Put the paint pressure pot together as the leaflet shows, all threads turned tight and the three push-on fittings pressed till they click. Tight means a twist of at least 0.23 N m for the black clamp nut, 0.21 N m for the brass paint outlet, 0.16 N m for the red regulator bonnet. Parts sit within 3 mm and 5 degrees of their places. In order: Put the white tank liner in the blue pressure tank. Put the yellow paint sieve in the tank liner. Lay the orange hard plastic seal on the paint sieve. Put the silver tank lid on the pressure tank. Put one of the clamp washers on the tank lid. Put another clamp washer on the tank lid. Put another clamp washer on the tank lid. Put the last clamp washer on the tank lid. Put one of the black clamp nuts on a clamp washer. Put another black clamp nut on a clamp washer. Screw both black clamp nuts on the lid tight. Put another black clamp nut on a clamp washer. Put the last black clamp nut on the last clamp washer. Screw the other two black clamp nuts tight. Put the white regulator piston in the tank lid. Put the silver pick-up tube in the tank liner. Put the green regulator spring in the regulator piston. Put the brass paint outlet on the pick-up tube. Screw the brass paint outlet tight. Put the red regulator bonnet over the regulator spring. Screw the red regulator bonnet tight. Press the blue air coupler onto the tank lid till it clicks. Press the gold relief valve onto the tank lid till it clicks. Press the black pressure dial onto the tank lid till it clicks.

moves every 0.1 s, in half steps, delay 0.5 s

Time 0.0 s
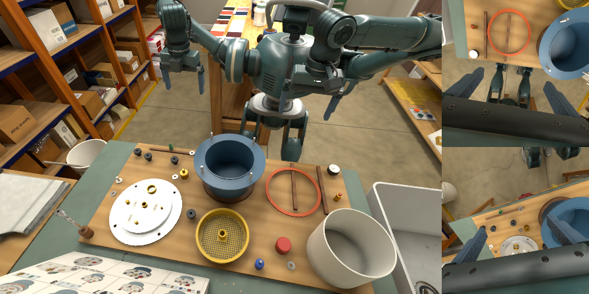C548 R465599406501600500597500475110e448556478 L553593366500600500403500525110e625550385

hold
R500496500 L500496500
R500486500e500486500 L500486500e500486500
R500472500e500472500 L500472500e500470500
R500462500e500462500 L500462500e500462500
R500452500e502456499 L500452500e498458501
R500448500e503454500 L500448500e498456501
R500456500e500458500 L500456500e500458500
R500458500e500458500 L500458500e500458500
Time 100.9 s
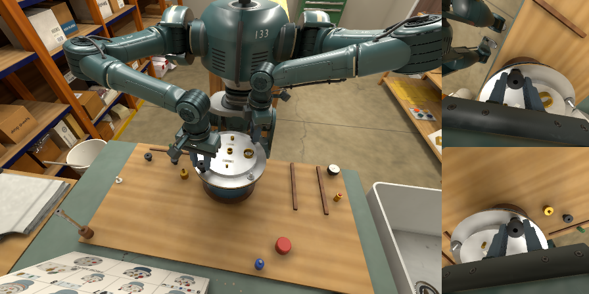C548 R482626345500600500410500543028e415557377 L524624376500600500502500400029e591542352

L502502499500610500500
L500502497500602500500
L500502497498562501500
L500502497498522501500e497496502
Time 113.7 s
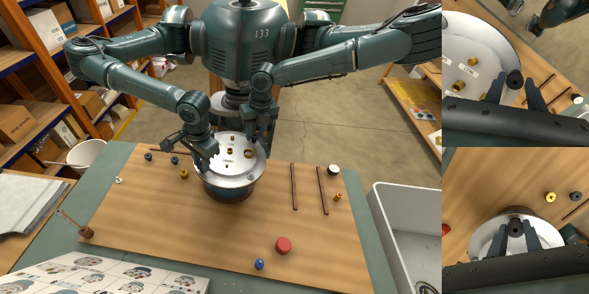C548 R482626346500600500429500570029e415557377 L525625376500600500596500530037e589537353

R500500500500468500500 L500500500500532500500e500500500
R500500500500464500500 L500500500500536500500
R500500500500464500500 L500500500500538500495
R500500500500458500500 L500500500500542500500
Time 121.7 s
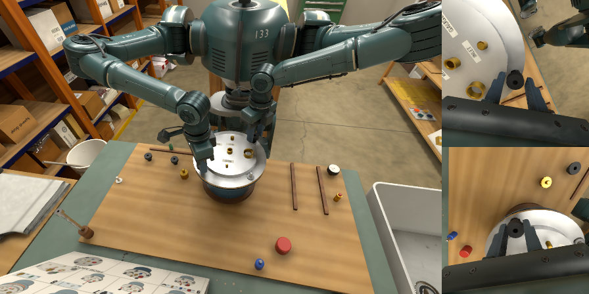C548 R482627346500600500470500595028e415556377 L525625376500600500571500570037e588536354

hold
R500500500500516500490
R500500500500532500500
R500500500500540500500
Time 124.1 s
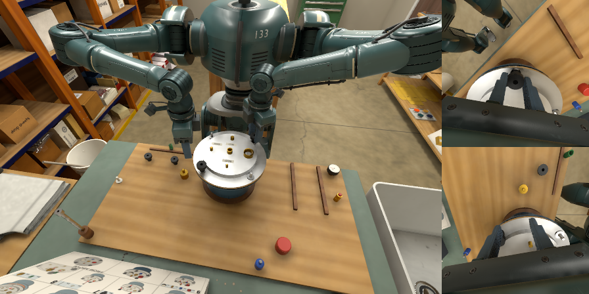C548 R472619357500600500492500600050e404553387 L524625375500600500542500409028e590542352

R459530546500490500500e465516550 L503500500500566500500
R444546562501486502500e453526571 L503500500500594500500
R444562560500484500500e460532571 L503500500500604500500
R458574548500484500500e471538555 L502500499500602500500
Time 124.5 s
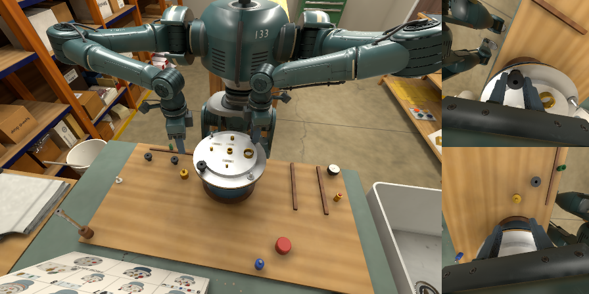C548 R465622364500600500487500599050e397555393 L524625376500600500504500400028e591543352

R474560529501488502500 L502500499500578500500
R491540511501494502500 L502500499500550500500
R497532502498496501500 L502500499500538500500
R497532502500496500500 L502500499500536500500
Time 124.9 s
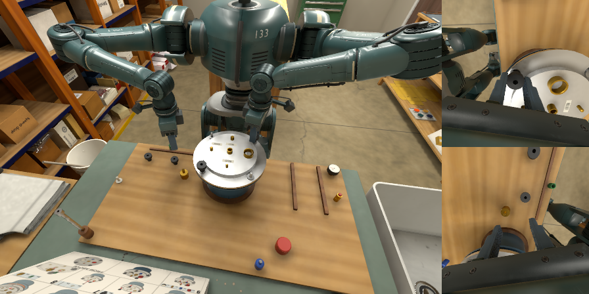C548 R455631375500600500478500598050e389558404 L524625376500600500450500413028e591544351

R497532502500496500500 L502500499500536500500
R497530502500494500500 L502500499500536500500e501496502
R498522501 L502500499500536500500
R500516500500498500500 L502500499498536501500
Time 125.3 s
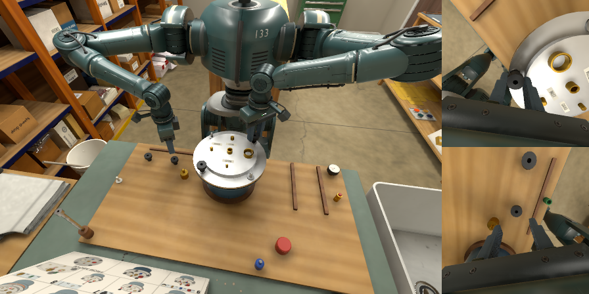C548 R450643381500600500470500596050e385564412 L524625376500600500413500450028e591545351

R500514500 L502500499498534501500
R500512500500498500500 L502500499500534500500
R500512500 L502500499500536500500
R500512500 L502500499500542500500
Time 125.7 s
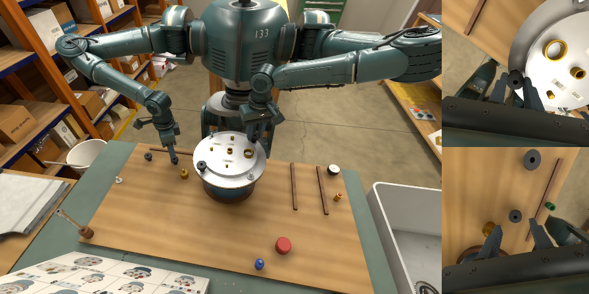C548 R449649381500600500467500594050e385568411 L524625376500600500403500476028e591546351

L502500499500566500500e500500500
R502502499 L502500499500592500500
L500500497500606500500
L500500500500500500500e500500500
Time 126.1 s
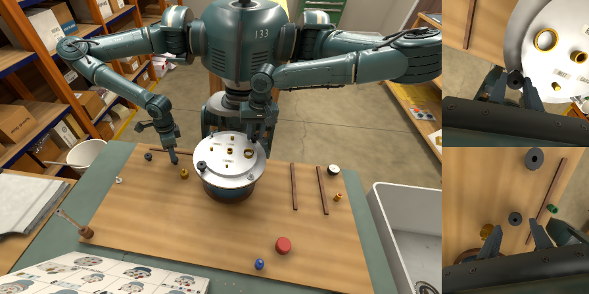C548 R449652381500600500466500594050e386569411 L525625376500600500400500503028e592546351

hold
hold
hold
hold
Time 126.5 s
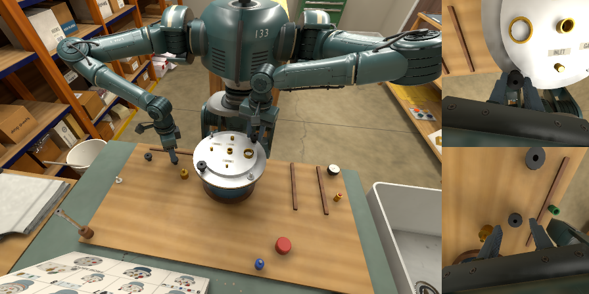C548 R449654381500600500465500594050e386570410 L525625376500600500412500547028e592547351

R500500500500500500489 L500500500500502500490
R500506500 L500500500500516500500
R500512500 L500500500500532500500
R500520500 L500500500500538500500
R501526502 L500500500500538500500
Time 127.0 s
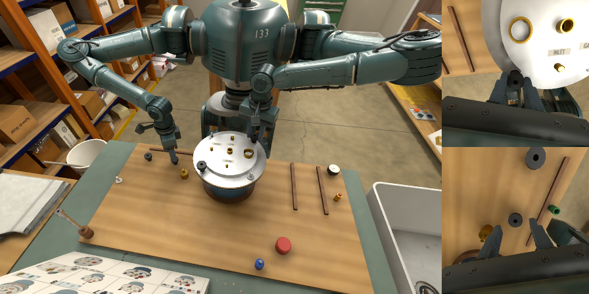C548 R449654381500600500465500594050e386570410 L525625376500600500412500547028e592547351

R501528502500498500500 L500500500500524500500
R500526500
R500520500
R500512500 L500500500500502500500
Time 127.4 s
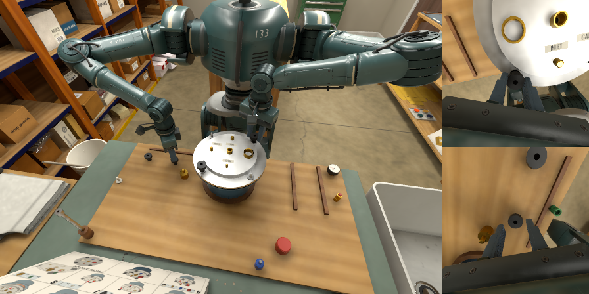C548 R449655381500600500465500594039e386570410 L525625376500600500420500560028e592547351

hold
hold
hold
R500500500500500500486
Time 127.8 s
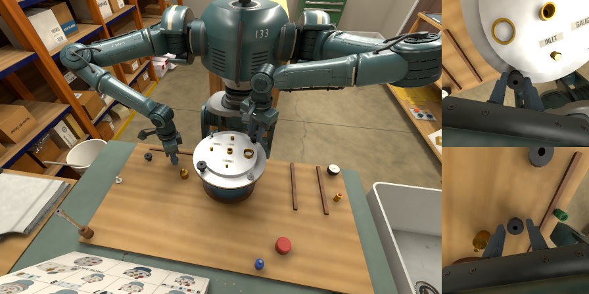C548 R450661381500600500465500594039e387573409 L525625376500600500429500571028e592548351

hold
hold
hold
hold
R500500500500500500495
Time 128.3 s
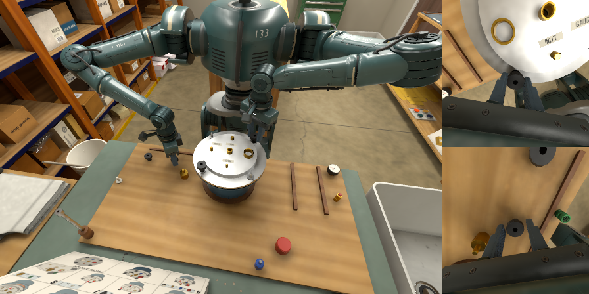C548 R450662381500600500465500594038e387574408 L525625376500600500430500571028e592548351

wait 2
R500486500 L500500500500516500500
R500470500 L500500500500534500500
R500442500e492470513 L500500500500540500500
R500416500e492458516 L500500500500538500500
R503400500 L500500500500524500500
R508394497
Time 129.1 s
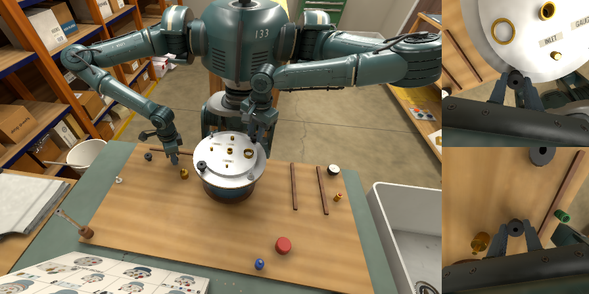C548 R450662381500600500465500594029e387574408 L525625376500600500430500571028e592548351

R519396489 L500500500500504500500
R535404480
R555422468e535452435
R572438456e550454415
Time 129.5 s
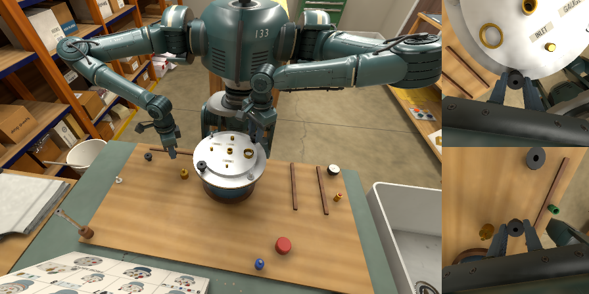C548 R449650381500600500465500594029e386568411 L525625376500600500450500586028e592548350

R583454450e562464408
R589468449e573470410
R594474445e583472416
R592476443
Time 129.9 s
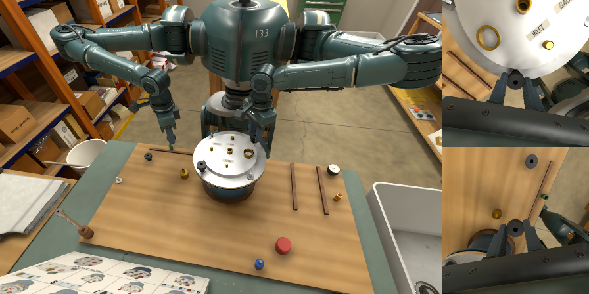C548 R454628379500600500465500594029e386559410 L525625376500600500453500588028e592549350

R592476443
R591476445
R591476445500500497500
R591478445
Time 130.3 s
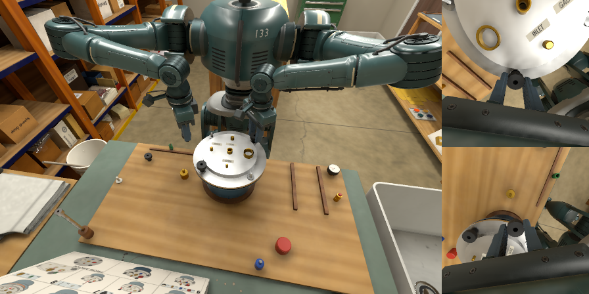C548 R471617369499600500465499594029e400550391 L525625376500600500453500588028e592548350

R591482445
R587494447
R573516455
R554536466500502500500
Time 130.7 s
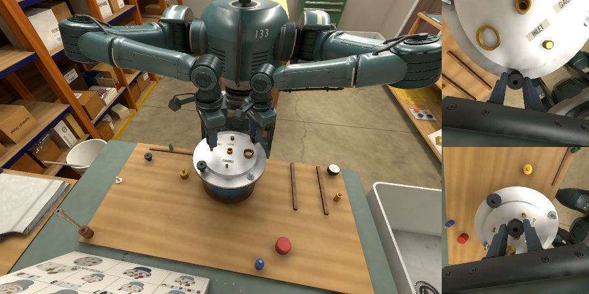C548 R492611356499600500465499594029e420547376 L525625376500600500453500588028e592548350

R528542480
R510538490
R500520497
R500508500
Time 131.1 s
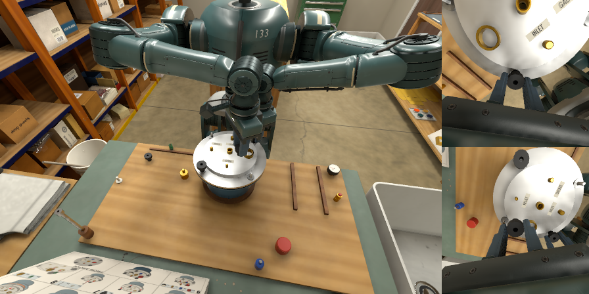C548 R512608345500600501465499594029e441547368 L525625376500600500453500588028e592548350

hold
hold
L500500500500518500500
L500500500500536500500e500496500
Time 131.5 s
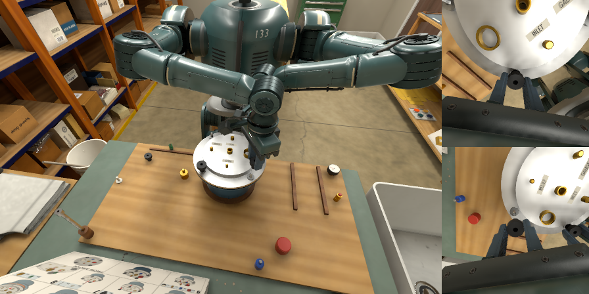C548 R520616340500600501466499594029e450551365 L525625376500600500453500588028e592548350

L500500500500542500500
L500500500500540500500
L500500500500526500500
L500500500500512500500
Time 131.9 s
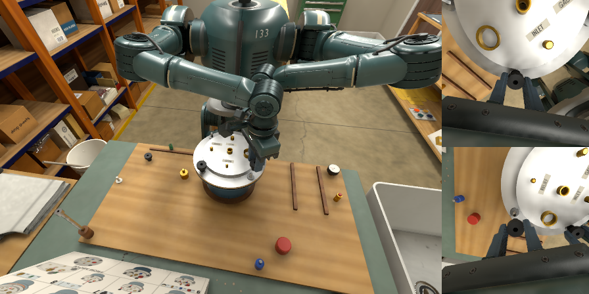C548 R520617340500600501466499594029e450552365 L525625376500600500453500588028e592548350

hold
hold
R497502500
R494506499498498501500
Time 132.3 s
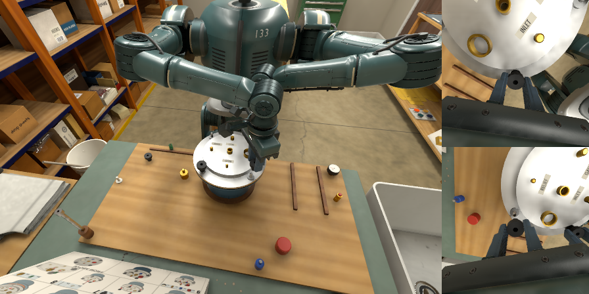C548 R520617340500600501466499594029e450552365 L525625376500600500477500597028e592548350

R493508497
R493508497
R493508497
R496510498
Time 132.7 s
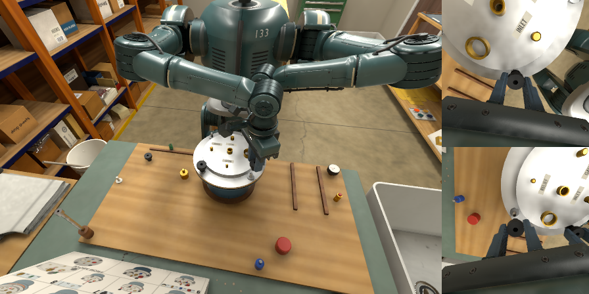C548 R520617340500600501466499594029e450552365 L525625376500600500480500598028e592548350

R499510498
R500510500
R500512500
R500512500
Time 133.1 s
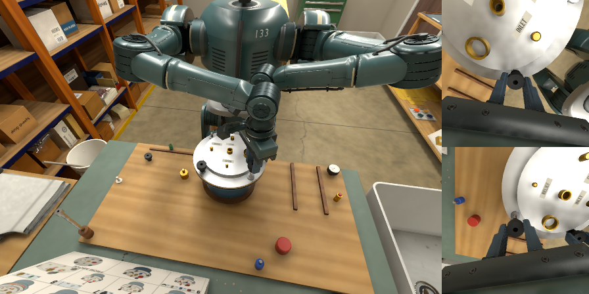C548 R519618339499600500465499594029e449552365 L525625376500600500480500598028e592548350

R500510500
R500510500
R500512500
R500512500
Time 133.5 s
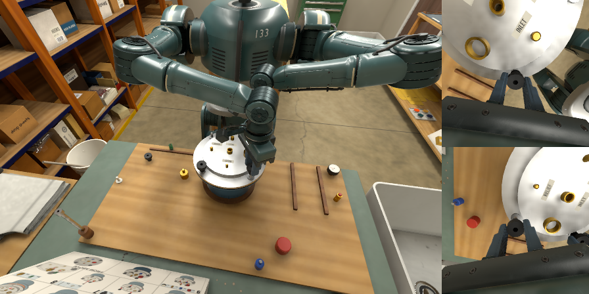C548 R518621339499600500465499594029e449553365 L525625376500600500481500598028e592548350

R500510500
R500506500
hold
hold
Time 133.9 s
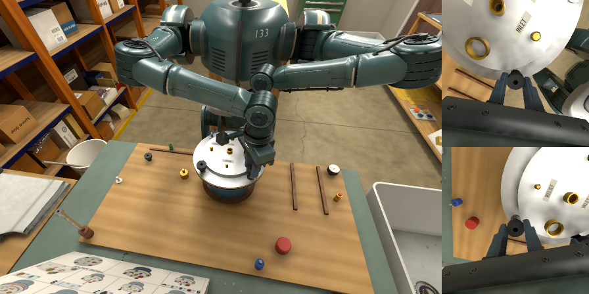C548 R518623339499600500465499594029e449555365 L525625376500600500481500598028e592548350

R500500500
hold
hold
hold
R500500500500500500510 L500500500500502500511
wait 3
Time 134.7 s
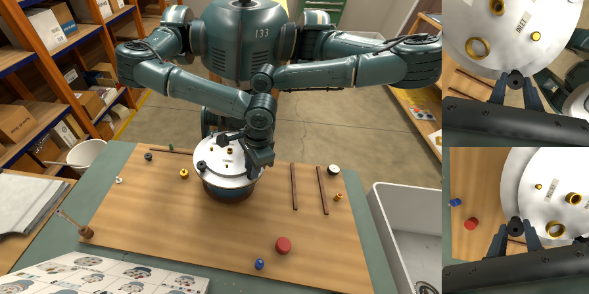C548 R518624339499600500465499594029e449556364 L525625376500600500481500598028e592548350

hold
hold
R500498500500500500511 L500498500
R500490500500498500500 L500488500
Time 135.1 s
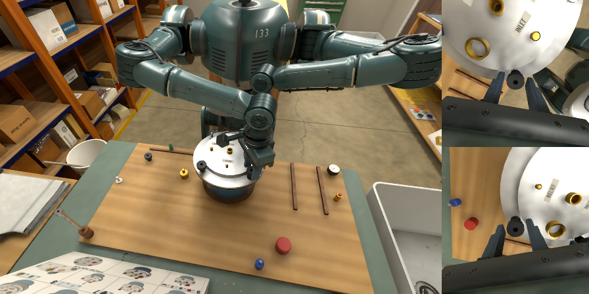C548 R518624339499600500465499594039e449556364 L525625376500600500482500598039e592548350

R496478501500494500500 L505478496500496500511
R489464505500486500500 L518466487500488500500
R480456510500478500500 L531462475500480500500
R466464517500472500500 L548472461500474500500
R450476523500466500500 L563484447500470500500
R438492530500464500500 L568498444500470500500
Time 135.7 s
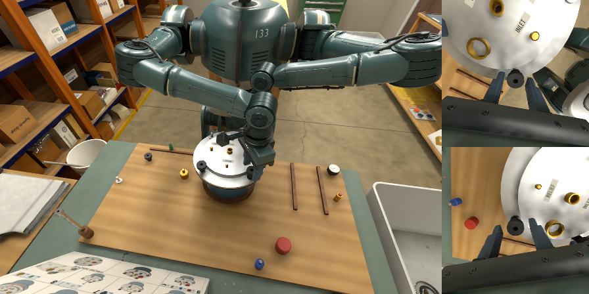C548 R518623339499600500464499593050e449555365 L525624375500600500482500598039e592548351

R430504536500464500500 L568512444500470500500e572516545
R424512538500464500500 L561528448500470500500
R421516537501466502500 L552542455499470498500
R419518538501466502500 L537562469499470498500
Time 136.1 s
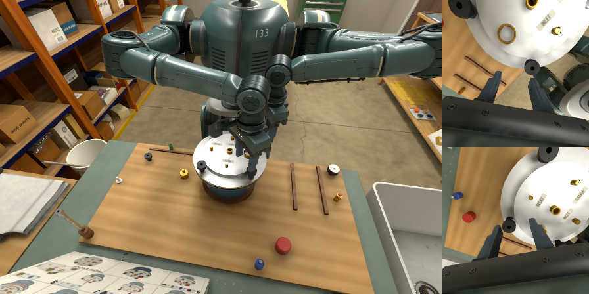C548 R512615342500600500447500585050e443551366 L533617369500600500466500594050e604546356

R419516538500464500500 L523574481499470498500
R420516540500464500500 L511582492500470500500
R420518540501466502500 L505578496500474500500
R419518538501466502500 L502558499500482500500
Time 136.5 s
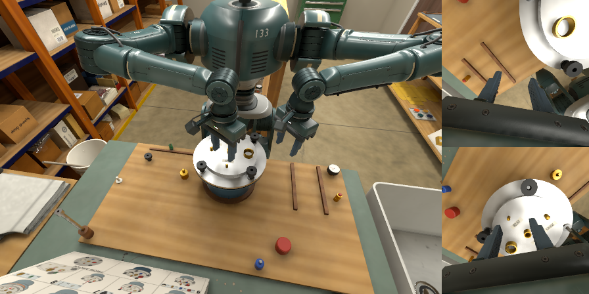C548 R496616350500600500426500567050e427551371 L548621357499600501445499583050e620550365

R419516538500464500500e434508569 L500536500500490500500e490508493
R419516541500464500500 L498516501e494500495
R419516538500466503500
R418518540501464502500
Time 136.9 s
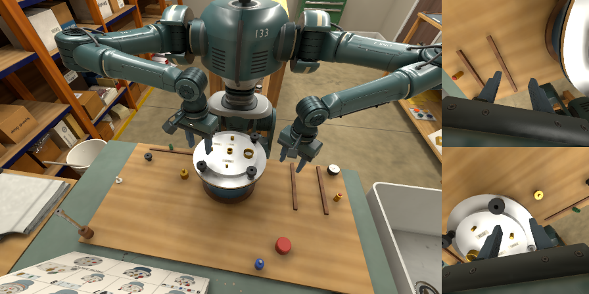C548 R478620358500600500411500545050e409554381 L552637353500600501427499569050e623558366

R420516540500464500500
R420516540500464500500
R420518540501464502500
R421520537501464502500
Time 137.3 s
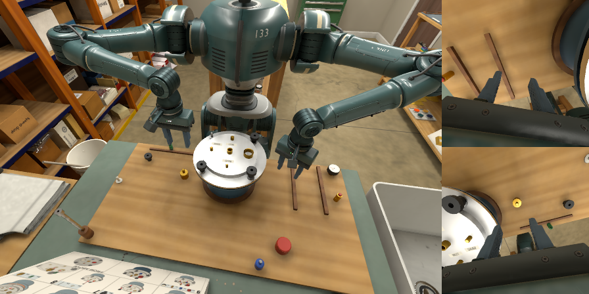C548 R460623367500600500402500519050e394557397 L552644353500600501423499564050e622561364

R427524535501464502500
R433532533500464503500
R444540528498464501500
R458550520500464500500
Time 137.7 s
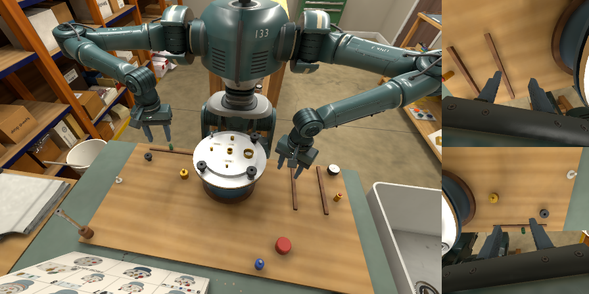C548 R442627375501600500400501492050e383562418 L552644353500600501423499564050e622562364

R472562513501464502500
R485570506501466502500
R492570503500470500500
R498554501500478500500
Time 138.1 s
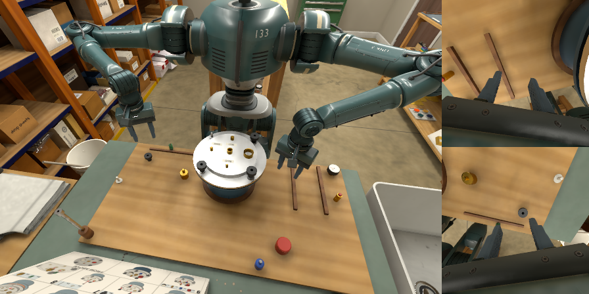C548 R427633383500600500406500465050e380567439 L552644353500600501423499564050e622562364

R502534499498488501500
R502516499
R500504500500498500500
hold
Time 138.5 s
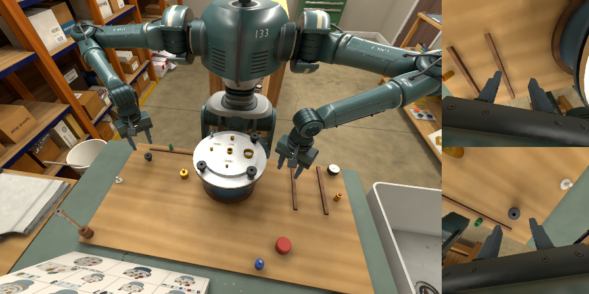C548 R422647386500600501419500442050e380569444 L552644353500600501423499564050e622562364

hold
R502502499500496500489 L500486500500494500500
R502508499500490500500 L500466500500488500500
R503518500500484500500 L496442498500482500500
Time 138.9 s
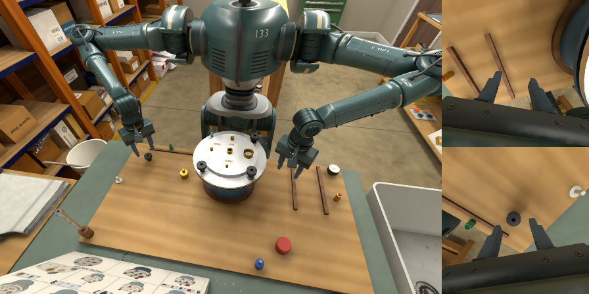C548 R422654386500600500424500435050e380570441 L552644353500600501423499564050e622562364

R504524499499480498500e498498484 L492422496499474498500
R503528500499482498500 L484418492499468498500
R502528499500488500500 L472424488500466500500
R500522500 L456440483500468500500
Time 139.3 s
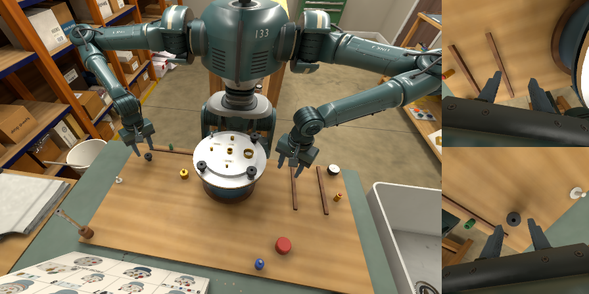C548 R422654385500600500425500434045e380570441 L552643353500600501422499562050e622561365

R500512500500498500486 L441454473500466500500
R500506500 L425470468500466500500e428470458
L418482465500468500500e418474458
L414490463500470500500e415484460
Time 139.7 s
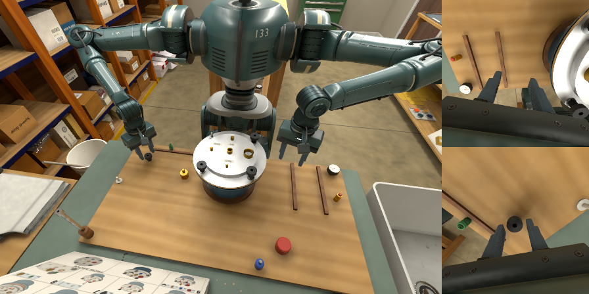C548 R422660386500600500435500424039e380570438 L550625352500600500410500544050e622555366

L415494465498472501500e417490466
R500500500500500500495 L437498474498478501500
L461498484498486501500
L481500491
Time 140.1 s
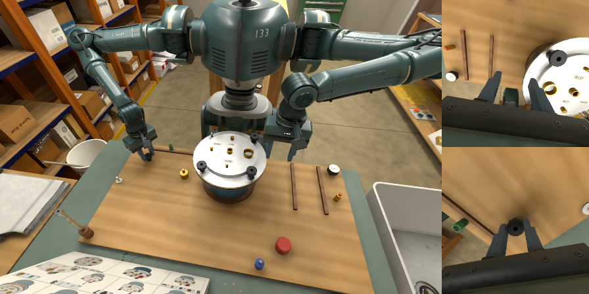C548 R422662386500600500436500423029e380571436 L536616346500600500402500519050e611548359

hold
hold
L501500502500500500500
hold
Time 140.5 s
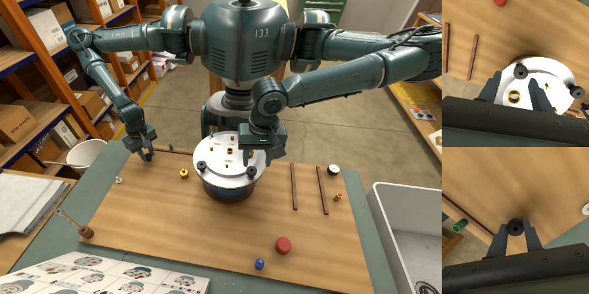C548 R422662385500600500436500423029e380571436 L520615339501600500400501500050e594545352

L500500500500500500489
L500504500500496500500
L500508500501490502500
L500518500501482502500
L501526502502478499500
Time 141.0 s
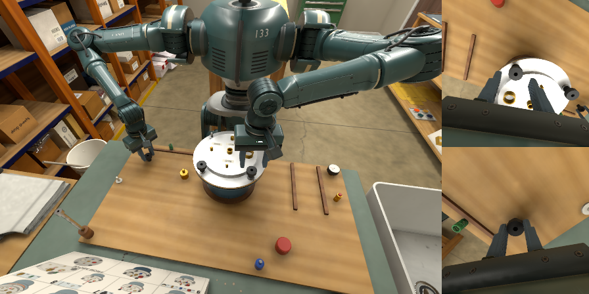C548 R422662385500600500436500423029e380571436 L518615339500600499400500499050e591546351

L500528503502482499500
L498528501500488500500
L500522500
L500514500
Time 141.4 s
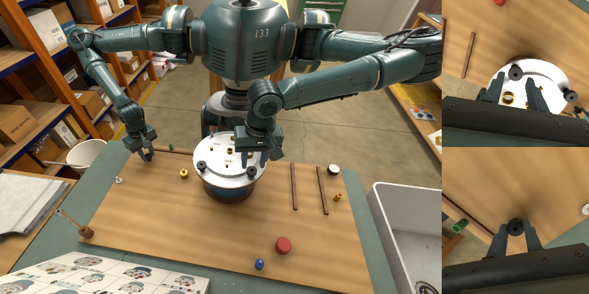C548 R422662385500600500436500423029e380571436 L518616339500600500400500493039e591546351

L500506500
hold
L500500500
L500500500500500500486
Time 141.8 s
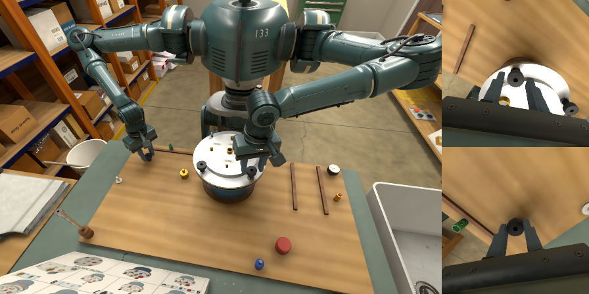C548 R422662385500600500436500423029e380571436 L518622339500600500402500482039e590549350

hold
hold
hold
hold
